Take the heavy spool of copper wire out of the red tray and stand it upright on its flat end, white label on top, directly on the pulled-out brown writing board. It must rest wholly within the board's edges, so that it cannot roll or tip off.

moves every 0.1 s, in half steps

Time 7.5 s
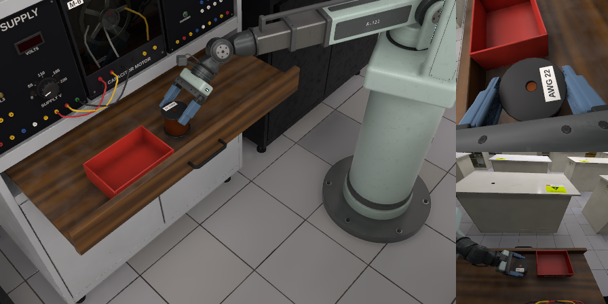C547 R455735502439558446434500575078e514701542

R500504502
R500508500
R500508500
R500506500
hold
hold
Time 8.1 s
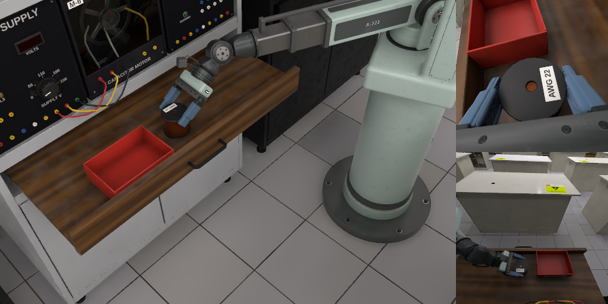C547 R455736502439558446434500575078e514703542

R500498500
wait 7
R500500500500500500516
hold
hold
hold
hold
hold
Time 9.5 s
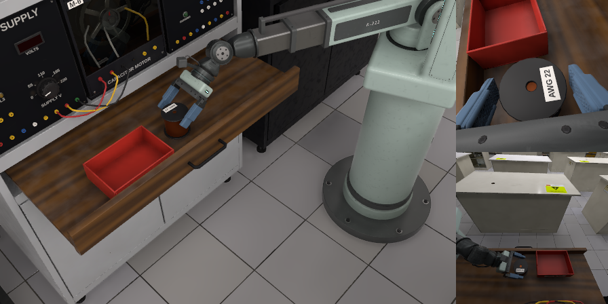C547 R455736502439558446434500575094e514703542

R502500502
R509496506
R517488515
R530470526
R540456535
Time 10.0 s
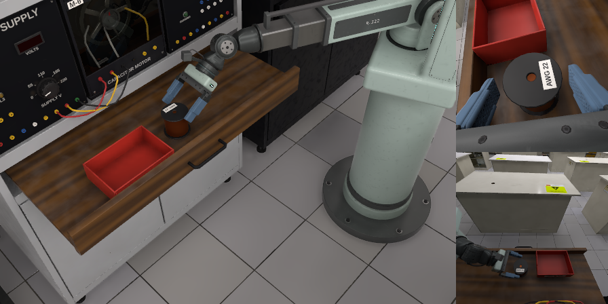C547 R460732506439558446434500575094e517700544

R547446539
R545440538
R537444533
R530452526
R520464518
